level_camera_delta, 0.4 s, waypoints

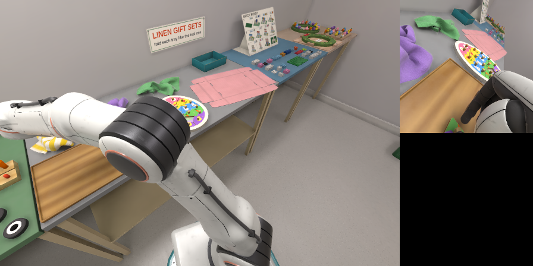R -357 531 427, 4 100 5, 71 -6 70, 6, tips 22 47 176, 22 86 178, 9 62 105, -14 57 94, -30 56 85. Base. Camera 583, 0 74 68, 100 0 0

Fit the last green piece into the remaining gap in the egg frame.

R499514500500500500495t500503500i501495500m500501499r500500500l500500499 B500500500
